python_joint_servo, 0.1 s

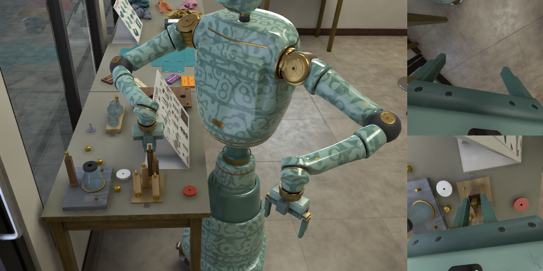R joints 63 36 -85 110 109 -120 66, 352 -166 163, -14 -15 -98, -74 67 0, 23. L joints 21 79 -40 115 98 -89 59, 331 421 174, 0 0 -100, 0 100 0, 110. Torso joints 450. Base. Camera 1098 742 1051, -62 -53 -58, -66 75 3
right.servo_j([1.098, 0.630, -1.477, 1.913, 1.900, -2.086, 1.158])
right.gripper.move(0.023)
left.servo_j([0.371, 1.387, -0.707, 2.001, 1.703, -1.559, 1.025])
left.gripper.move(0.110)
torso.move(0.450)
base.move(0.000, 0.000, 0.000)

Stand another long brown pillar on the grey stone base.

right.servo_j([1.098, 0.629, -1.477, 1.911, 1.900, -2.086, 1.157])
right.gripper.move(0.000)
